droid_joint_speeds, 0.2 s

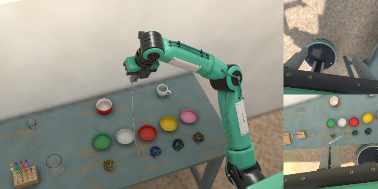R joints 3 141 17 62 119 -111 79, 408 -606 622, 19 -27 -94, -98 2 -21, 3. L joints 119 3 -94 71 -62 97 -111, 572 -87 322, 0 0 -100, 0 -100 0, 110. Torso joints 543. Camera 697 136 1523, -25 -57 -78, -92 39 1

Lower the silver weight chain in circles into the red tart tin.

[0.07, 0.01, -0.03, -0.23, -0.08, -0.15, -0.25, 1.00, 0.00, 0.00, 0.00, 0.00, 0.00, 0.00, 0.00, 0.00, 0.000]
